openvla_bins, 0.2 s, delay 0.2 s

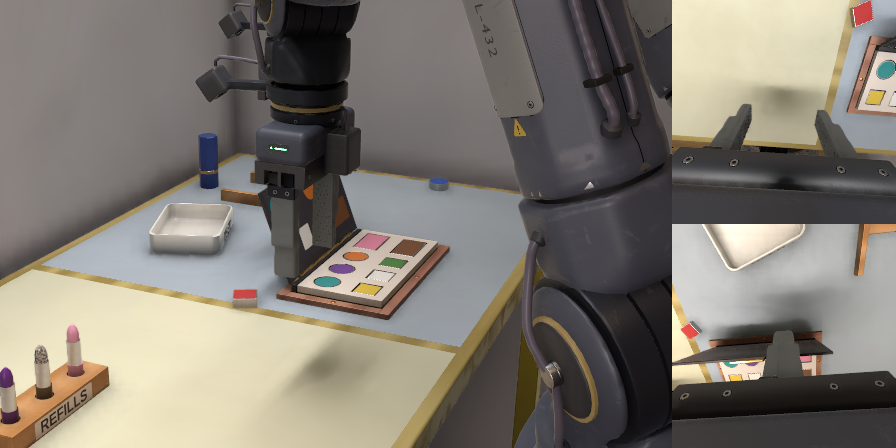R -46 -83 1221, -2 94 34, 39 -31 87, 0. L -27 21 937, -2 94 34, 39 -31 87, 70. Camera 1259, 2 -94 -34

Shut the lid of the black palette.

147 128 120 128 128 128 1 128 128 128 128 128 128 163
